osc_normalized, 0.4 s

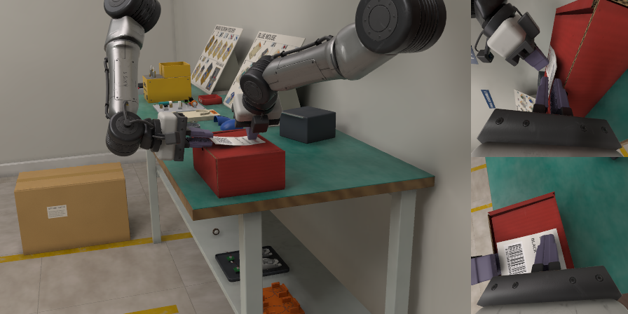R 13 -15 107, 14 66 -74, 98 -21 0, 0. L -95 -8 101, 98 -11 -15, -15 2 -99, 8. Base. Camera -491 -1083 395, 38 88 -28, 91 -40 -3

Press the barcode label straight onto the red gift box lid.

[0.000, 0.000, 0.000, 0.000, 0.000, 0.000, 0.99, -0.353, 0.146, 0.107, -0.104, 0.099, -0.013, 0.80, 0.000, 0.000, 0.000]
